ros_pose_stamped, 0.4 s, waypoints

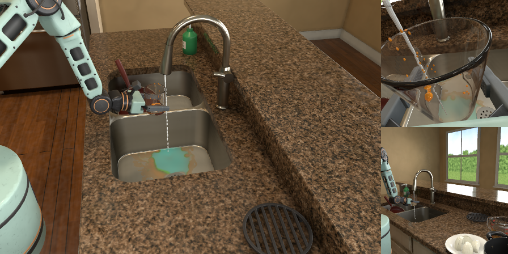R 665 -168 79, 79 -56 -26, -57 -82 0, 74. Camera -175 -826 764, 67 43 -60, 54 -84 1
pose: {position: {x: 0.6646, y: -0.1680, z: 0.0786}, orientation: {x: 0.756, y: -0.239, z: 0.581, w: 0.184}}
gripper: {position: 0.0736}

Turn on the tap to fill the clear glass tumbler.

pose: {position: {x: 0.7162, y: -0.1536, z: 0.0729}, orientation: {x: 0.756, y: -0.239, z: 0.581, w: 0.184}}
gripper: {position: 0.0560}
